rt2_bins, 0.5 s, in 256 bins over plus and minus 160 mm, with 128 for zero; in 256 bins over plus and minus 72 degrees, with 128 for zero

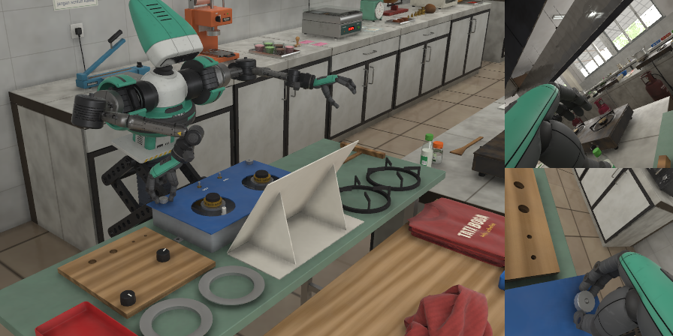R 456 -363 92, 0 0 -100, -70 -72 0, 25, tips 15 26 125, 24 66 126, 6 66 126, -10 43 56, -22 41 51. L 545 514 226, 63 31 -71, -63 -33 -71, 73, tips 15 -3 125, 21 -91 126, 4 -91 125, -12 -91 122, -27 -91 108. Base. Camera 1688 -1382 872, -60 70 -40, 76 65 0

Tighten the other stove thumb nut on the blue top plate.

0 128 128 128 128 128 128 153 128 125 128 128 133 128 128 134 127 128 126 132 128 127 131 128 128 128 128 128 128 60 128 128 128 128 128 128 128 128 128 128 128 128 128 128 128 128 128 128
